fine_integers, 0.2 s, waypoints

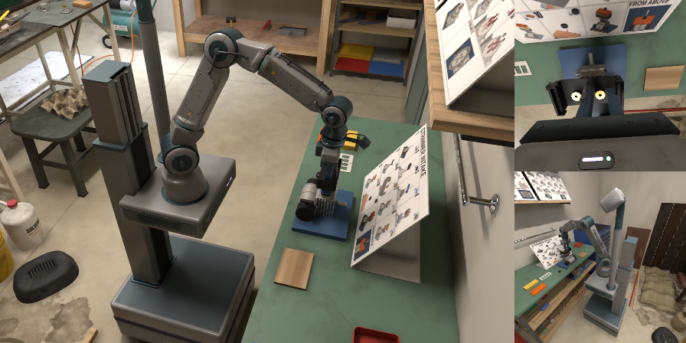R 539 19 179, 0 1 -100, 2 -100 -1, 25. Base. Camera 621 -967 987, -23 74 -63, 96 30 0
53931,1881,17865,-31351,-302,12,2482,0,0,0

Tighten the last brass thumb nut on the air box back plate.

53168,1785,19203,-30654,-6609,37,2482,-3,4,1
